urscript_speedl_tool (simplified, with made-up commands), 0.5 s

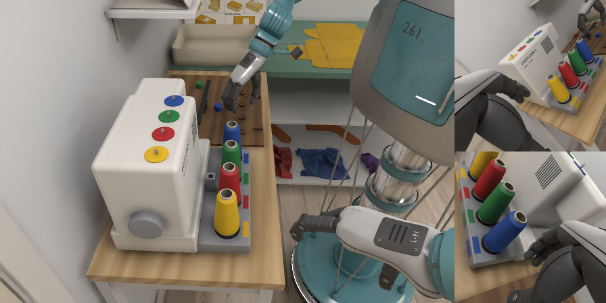R 41 471 724, -1 100 1, -80 0 -60, 50, tips 15 14 124, 21 79 126, 4 79 125. L 149 369 214, -8 96 26, 82 21 -53, 96, tips 15 12 123, 21 -106 124, 4 -106 125. Base. Camera 624, 0 66 75, 100 0 0

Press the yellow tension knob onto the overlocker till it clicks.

right: speedl(in_tool([-0.116, -0.191, 0.103, 0.03, -0.08, 0.25]), a=5)
right: rq_move(121)
right: set_thumb([0.000, 0.000, 0.000])
right: set_index([0.000, 0.000, 0.000])
right: set_middle([0.000, 0.000, 0.000])
left: speedl(in_tool([0.000, 0.000, 0.000, 0.00, 0.00, 0.00]), a=5)
left: rq_move(0)
left: set_thumb([0.000, 0.000, 0.000])
left: set_index([0.000, 0.000, 0.000])
left: set_middle([0.000, 0.000, 0.000])
set_base([0.000, 0.000, 0.000])
